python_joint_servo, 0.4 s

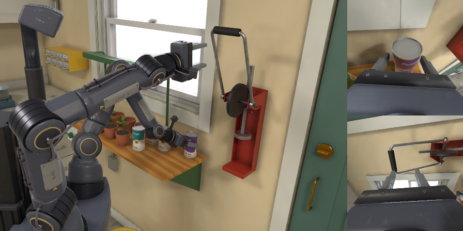R joints 13 8 56 83 4 12 66, 493 26 581, 70 70 9, 6 7 -100, 54. L joints 23 23 -1 123 16 -43 153, 514 439 79, 79 45 -42, 50 -87 0, 86. Torso joints 516. Camera 376 -940 745, 3 93 -36, 100 -2 4
right.servo_j([0.222, 0.132, 0.971, 1.455, 0.071, 0.202, 1.145])
right.gripper.move(0.054)
left.servo_j([0.410, 0.394, -0.021, 2.154, 0.277, -0.749, 2.678])
left.gripper.move(0.086)
torso.move(0.516)

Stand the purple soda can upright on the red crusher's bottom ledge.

left.servo_j([0.417, 0.417, -0.019, 2.137, 0.267, -0.754, 2.685])
